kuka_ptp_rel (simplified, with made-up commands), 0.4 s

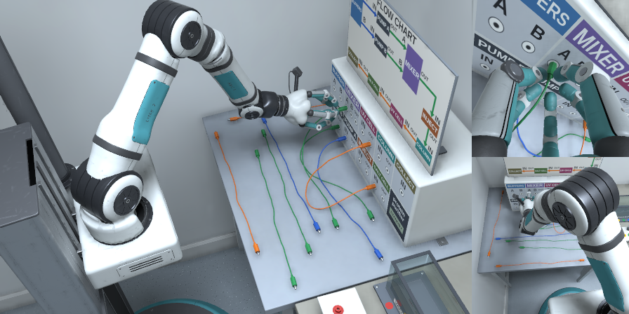R joints -32 42 113 48 -49 86, 695 229 172, 92 -9 -38, -20 -95 -26, 24, tips 0 -20 146, 19 -6 146, 12 16 146, -11 16 145, -19 -7 146. Torso joints 714. Camera 163 -771 1170, 16 68 -72, 94 -33 -10

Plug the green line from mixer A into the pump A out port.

PTP_REL {A1 -1.76, A2 -9.96, A3 6.14, A4 17.76, A5 11.17, A6 -10.49}
GRIP(28.2)
SET_index({index_x 1.1, index_y -0.6, index_z 0.2})
SET_middle({middle_x 0.2, middle_y 0.9, middle_z -0.6})
SET_ring({ring_x -0.4, ring_y 0.9, ring_z 0.2})
SET_little({little_x -0.9, little_y 0.5, little_z 0.4})
